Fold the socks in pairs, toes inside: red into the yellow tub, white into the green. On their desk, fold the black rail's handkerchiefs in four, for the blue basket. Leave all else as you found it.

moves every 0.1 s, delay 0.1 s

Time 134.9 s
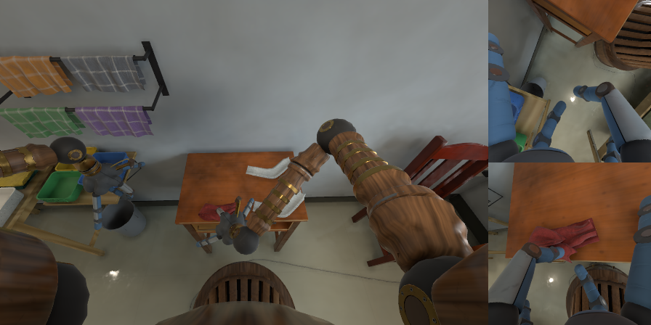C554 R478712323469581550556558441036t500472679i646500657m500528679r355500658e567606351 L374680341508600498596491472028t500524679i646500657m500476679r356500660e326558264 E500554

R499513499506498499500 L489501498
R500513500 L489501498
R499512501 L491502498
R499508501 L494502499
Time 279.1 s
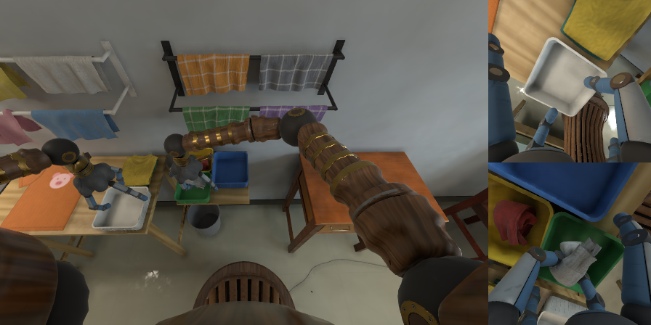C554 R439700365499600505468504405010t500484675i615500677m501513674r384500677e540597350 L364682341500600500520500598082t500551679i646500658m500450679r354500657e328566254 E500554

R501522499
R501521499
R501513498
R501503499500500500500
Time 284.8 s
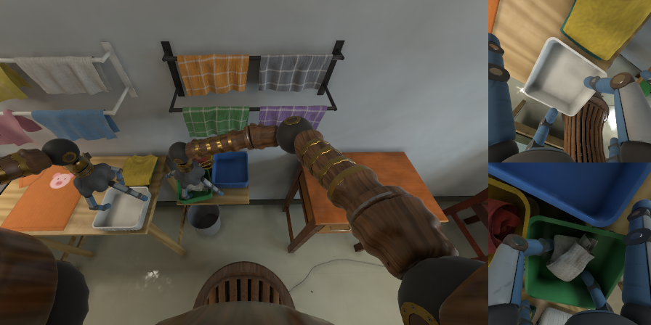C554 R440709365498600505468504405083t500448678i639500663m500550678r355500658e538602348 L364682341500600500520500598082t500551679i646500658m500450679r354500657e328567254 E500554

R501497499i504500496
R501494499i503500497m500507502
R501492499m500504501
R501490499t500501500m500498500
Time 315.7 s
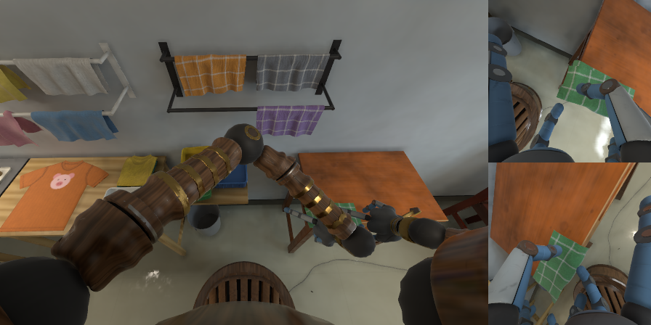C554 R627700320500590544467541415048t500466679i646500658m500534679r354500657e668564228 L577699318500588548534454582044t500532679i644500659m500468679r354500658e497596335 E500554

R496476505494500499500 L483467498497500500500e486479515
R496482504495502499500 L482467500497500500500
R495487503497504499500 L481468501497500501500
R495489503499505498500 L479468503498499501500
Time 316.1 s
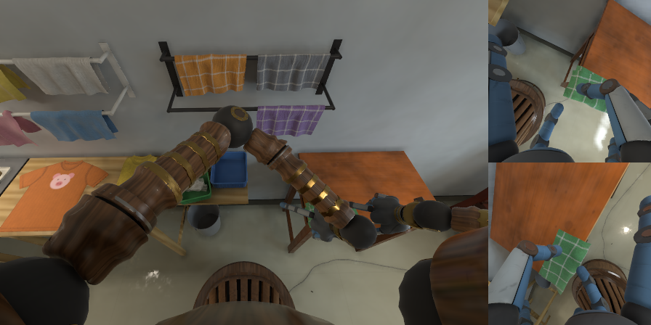C554 R626690321501593536465534413048t500466679i646500658m500534679r354500657e668547242 L570685317501590544534458584044t500532679i644500659m500468679r354500657e490588342 E500555

R495491502501506497500 L477468505499499501500
R494492502501507497500 L476468507498500501500
R493493503501507497500 L474468510
R491493503501507497500 L473468513498499500500
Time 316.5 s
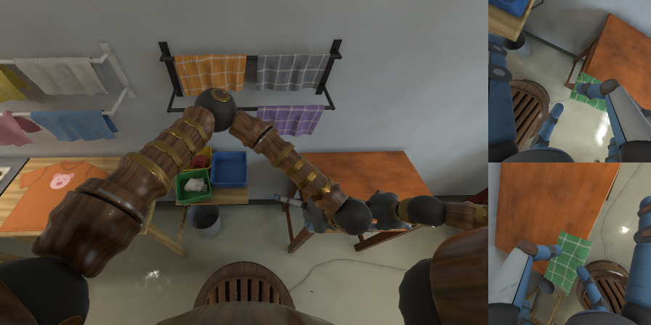C554 R624687323508593536458536416048t500466679i646500658m500534679r354500657e669548243 L560671320501591542534461585044t500532679i644500659m500468679r354500657e480579348 E500555

R491494503501507497500 L472468514498499500500
R490496502501507496500 L472467514498500501500
R489497502502507496500 L473467513498500501500
R489497501502508496500 L475466514
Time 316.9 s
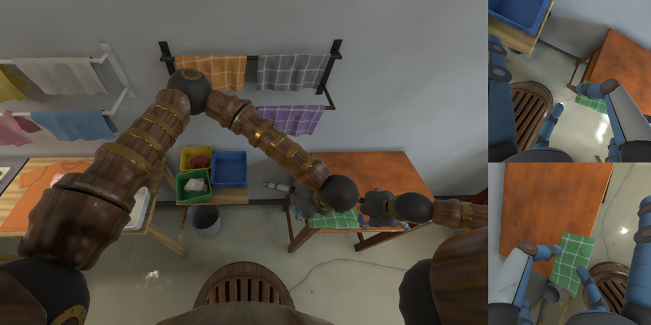C554 R621685324517592536451539422048t500466679i646500658m500534679r354500657e670554245 L549657326501592539534463587044t500532679i644500659m500468679r354500657e465570354 E500555

R487499500503510496500 L475465514
R483501501504511495500 L474464515
R478501501505511495500 L474464516
R474502501506511494500 L474463517
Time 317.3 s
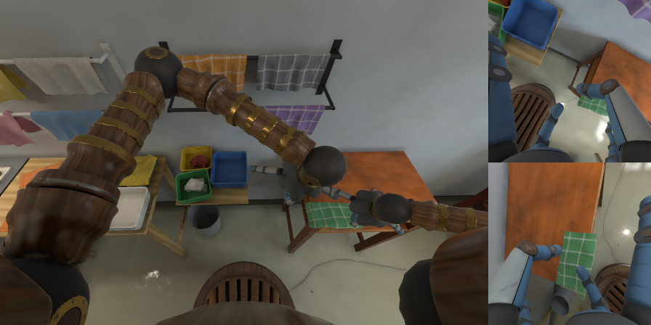C554 R615685325528589537443546432048t500466679i646500658m500534679r354500657e670568248 L538642333501592538534464587044t500532679i644500659m500468679r354500657e450560357 E500555

R472502501506511494500 L475463517501500501500
R470503501505512494500e484561531 L476464518
R468504501505512494500e480562533 L477465518501499500500
R467505501505511494500e474560535 L479466519501499500500
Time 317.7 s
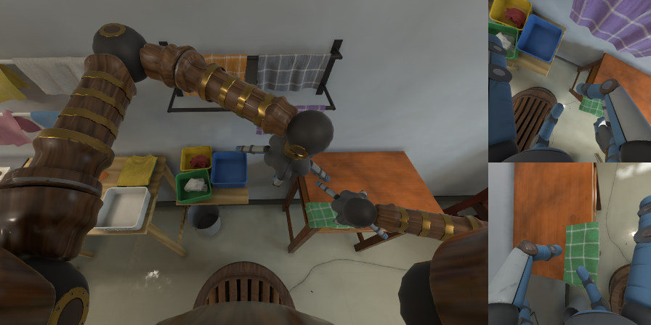C554 R604686326541583538436556447048t500466679i646500658m500534679r354500657e666591258 L528626341500592539534463586044t500532679i644500659m500468679r354500657e435549357 E500554

R467505500505511494500e470557534 L481468519
R468505500505511494500e467553534 L484470520501500501500
R472506499503508496500e472528544 L489476517
R481507497501504498500e482488562 L494486510501500500500
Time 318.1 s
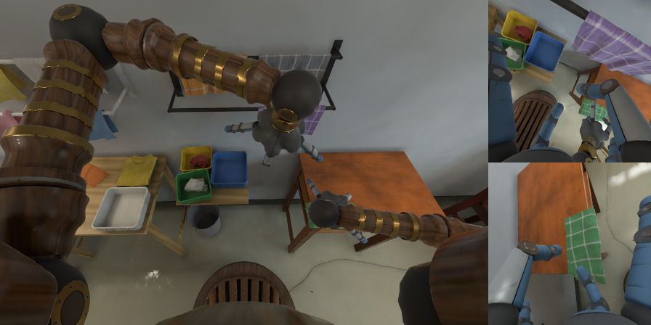C554 R591688326553577536433564462048t500466679i646500658m500534679r354500657e654616272 L521612350500592540534462586044t500532679i644500659m500468679r354500657e423541354 E500554

R489504498500502499500e485461574 L497493505
R494500500501503498500e480453577 L498494504501500500500
R495497502501504498500e476462563 L498494504
R494498501501504498500e481481538 L497494504501500500500
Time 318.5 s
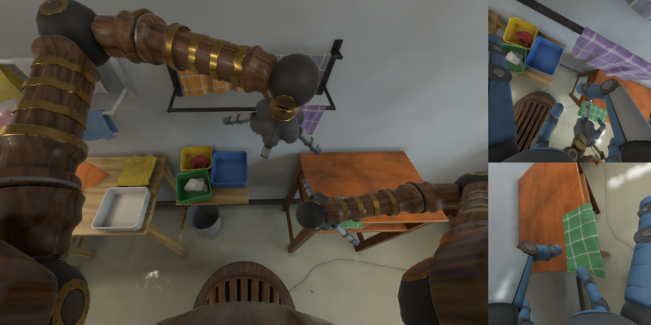C555 R586689326557574536433567467048t500466679i646500658m500534679r354500657e646605301 L520609353500591541534461586044t500532679i644500659m500468679r354500657e420539353 E500555

R493500499501503499500e486495520 L497493503
R493501499501503499500e489500514 L498493503501500500500
R490502499501504499500e480499522 L497492506502499500500
R485506499502505498500e464493539 L496489512502499500500
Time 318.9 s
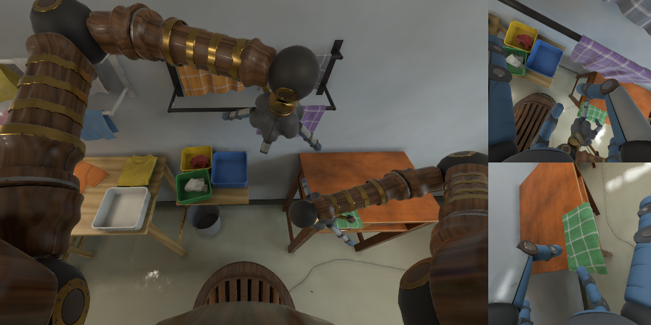C554 R584690326560573534433569472048t500466679i646500658m500534679r354500657e638601314 L519606355500591542534461585044t500532679i644500659m500468679r354500657e419537353 E500554

R480508499503507496500e453493547 L494487516502500500500
R476511498503509496500e446499543 L494486519503500500500
R474515497503509496500e443503537 L495484521504500499500
R474518496503509496500e444508529 L497483522
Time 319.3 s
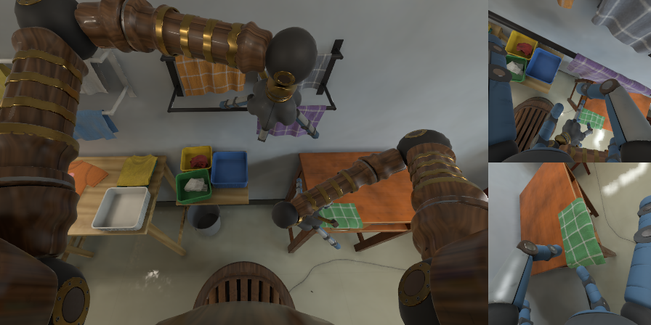C555 R576694326567568530434573483048t500466679i646500658m500534679r354500657e620600331 L518601363500589545533457584044t500532679i644500659m500468679r354500657e416535351 E500555

R474519495504510496500e448513521 L497485523503500500500
R474519495504509496500e453516514 L498487522504500500500
R475518496503508496500e458516509 L499488522504500500500
R483513497502506498500e472510505 L500491516
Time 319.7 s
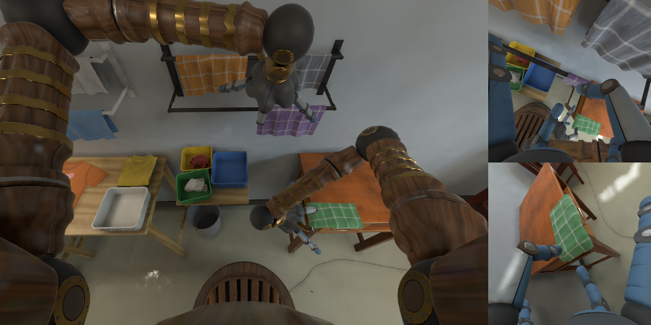C555 R565702324575561525438578496048t500466679i646500658m500534679r354500657e597606341 L517595374500587549533454582044t500532679i644500659m500468679r354500657e414532350 E500555

R493505498 L499496506
hold
R500499499
R500500499500500500500
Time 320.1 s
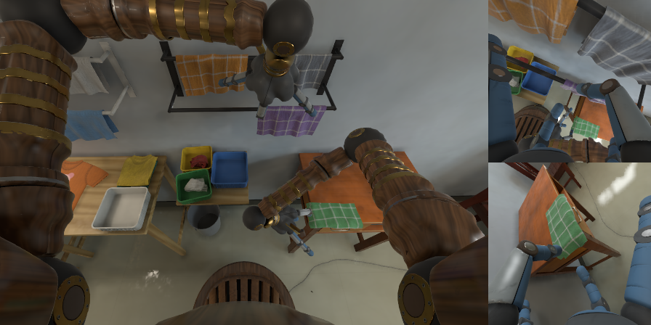C555 R562705323577560522439579500048t500466679i646500658m500534679r354500657e589609342 L517593377500587550533453582044t500532679i644500659m500468679r354500657e414531349 E500554

hold
R500500500t500497500m500504500
R503502503t500494500m500506500e499493504
R507505505e496488507
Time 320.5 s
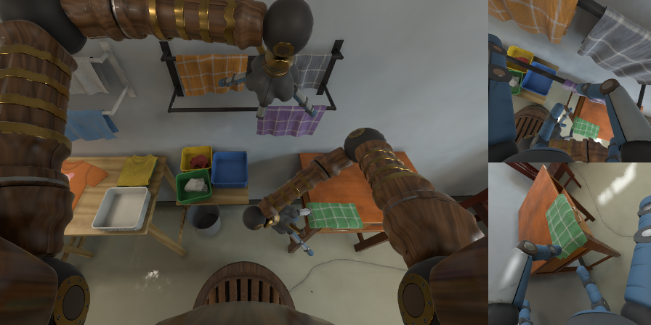C555 R562705324577560522439579500051t500465679i646500658m500535679r354500657e589609342 L517593377500586550533453582044t500532679i644500659m500468679r354500657e414531349 E500554

R509506507e495485508 L500499499
R509507507e499489505
R510508507e504494501
R511509506499501500500e507497499
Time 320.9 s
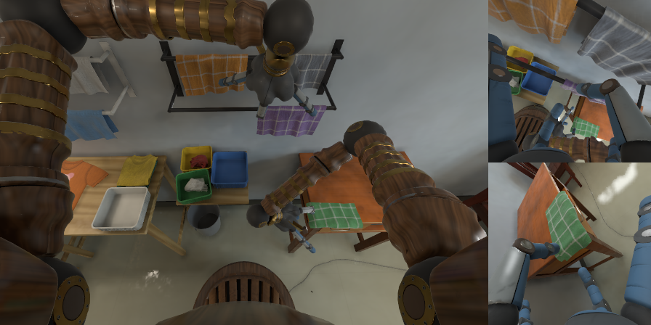C555 R566708327577560522439579500060t500460679i646500658m500539679r354500657e588604345 L517593377500586550533453582044t500532679i644500659m500468679r354500657e414531349 E500555

R510510505
R510511505
R510513504
R510513503
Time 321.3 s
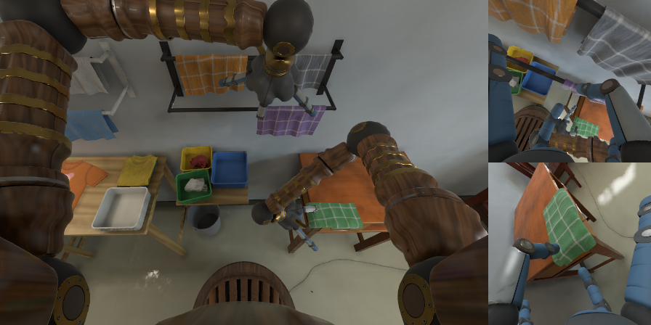C555 R571713330577560521439579499060t500460679i646500658m500540679r354500657e590604344 L517593377500586550533453582044t500532679i644500659m500468679r354500657e414531349 E500555

R510513502
R510511501
R510506500
R511502499500500501500
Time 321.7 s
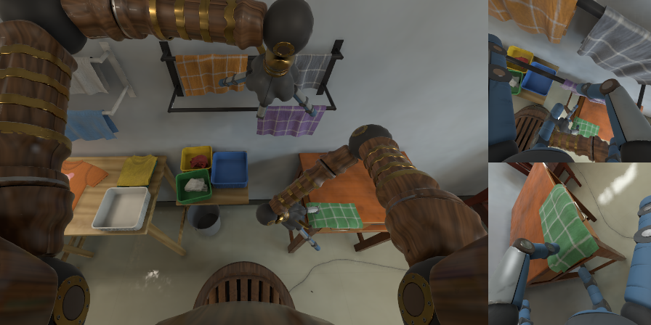C555 R576719331577560521439579500060t500460679i646500658m500540679r354500657e592606343 L517593377500586550533453582044t500532679i644500659m500468679r354500657e414531349 E500554

R513500499e516500494
R512499500e519502492
R507499499e511502495
Re503501498
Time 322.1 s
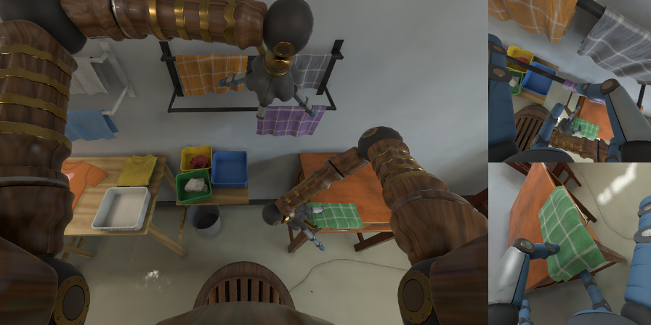C555 R581719331577560521438579500060t500460679i646500658m500540679r354500657e598606340 L517593377500586550533453582044t500532679i644500659m500468679r354500657e413531349 E500554

hold
hold
hold
Rm500499500
